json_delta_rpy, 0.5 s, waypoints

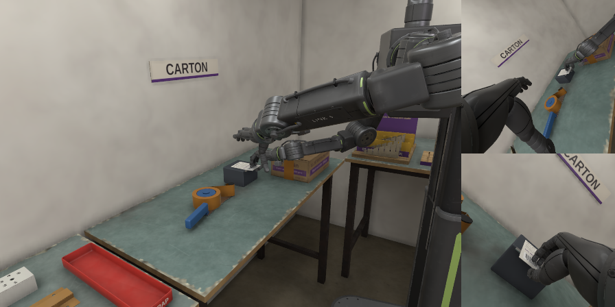R 574 -138 81, 52 -14 -84, 81 -22 54, 13, tips 13 25 104, 18 50 105, 3 52 106, -11 48 103, -23 52 92. L 442 304 282, 22 -26 -94, -60 72 -34, 81, tips 13 31 88, 18 -110 90, 4 -111 91, -10 -111 88, -25 -104 72. Base. Camera 232 1028 531, 34 -89 -30, -94 -35 -4

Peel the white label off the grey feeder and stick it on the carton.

{"right": {"position": {"x": 0.2, "y": 0.1, "z": 1.7}, "grip": 0.00, "thumb": {"thumb_x": 0.1, "thumb_y": 9.3, "thumb_z": -2.4}, "index": {"index_x": 0.1, "index_y": -5.4, "index_z": -1.6}, "middle": {"middle_x": 0.0, "middle_y": -1.7, "middle_z": -1.5}, "ring": {"ring_x": -0.1, "ring_y": -4.3, "ring_z": -0.7}, "little": {"little_x": 0.0, "little_y": -6.7, "little_z": 0.0}}, "left": {"position": {"x": 0.3, "y": 0.0, "z": -0.1}, "thumb": {"thumb_x": 0.2, "thumb_y": 0.6, "thumb_z": -0.4}, "middle": {"middle_x": 0.0, "middle_y": -0.6, "middle_z": -0.3}, "ring": {"ring_x": 0.0, "ring_y": -0.2, "ring_z": -0.1}, "little": {"little_x": -0.4, "little_y": -1.4, "little_z": -2.7}}, "base": {"forward": -0.1, "left": 0.0, "turn_left": 0.0}}
